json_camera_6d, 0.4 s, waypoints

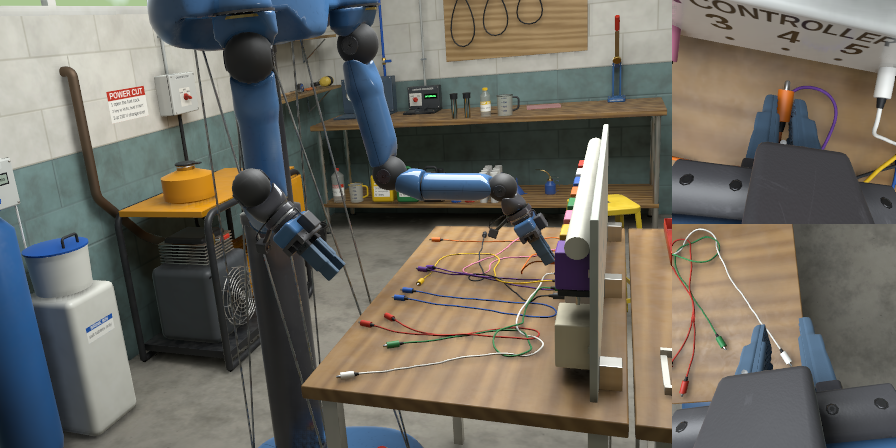R -5 86 1303, 71 70 -4, -32 28 -90, 28. L 561 90 1783, 55 83 4, -37 29 -88, 14. Base. Camera 681, -10 -96 -27
{"right": {"position": [-0.005, 0.086, 1.303], "rotation": [0.621, -0.656, -0.429, -0.324, 0.284, -0.903], "gripper": 0.028}, "left": {"position": [0.561, 0.090, 1.783], "rotation": [0.747, -0.473, -0.468, -0.373, 0.285, -0.883], "gripper": 0.014}, "base": [0.000, 0.000, 0.000]}

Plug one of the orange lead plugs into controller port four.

{"right": {"position": [-0.005, 0.086, 1.304], "rotation": [0.621, -0.656, -0.429, -0.324, 0.283, -0.903], "gripper": 0.028}, "left": {"position": [0.588, 0.087, 1.778], "rotation": [0.751, -0.477, -0.456, -0.358, 0.286, -0.889], "gripper": 0.000}, "base": [0.000, 0.000, 0.000]}
